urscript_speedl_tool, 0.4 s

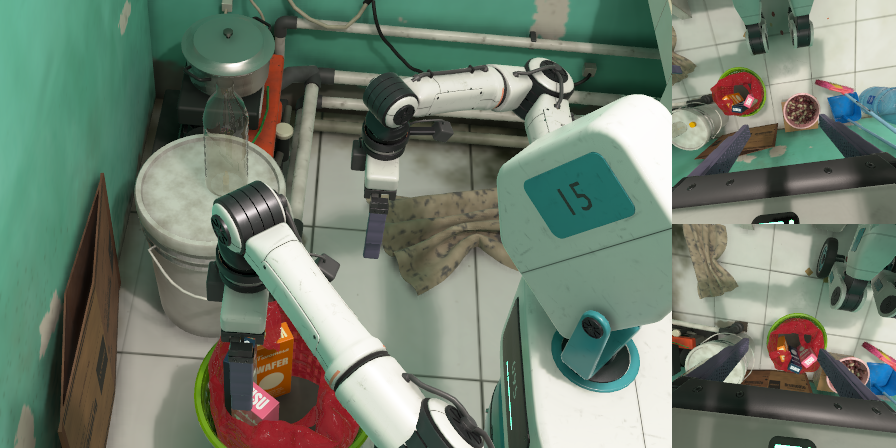R 148 1269 1043, 0 100 0, -5 0 -100, 128. L -31 1084 671, 0 100 0, -5 0 -100, 128. Camera 1988, 5 78 63, 100 -7 0

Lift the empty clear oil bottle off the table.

speedl(in_tool([0.000, 0.001, 0.093, 0.00, 0.00, 0.00]), a=5) # right
rq_move(0) # right
speedl(in_tool([0.000, 0.001, 0.091, 0.00, 0.00, 0.00]), a=5) # left
rq_move(0) # left
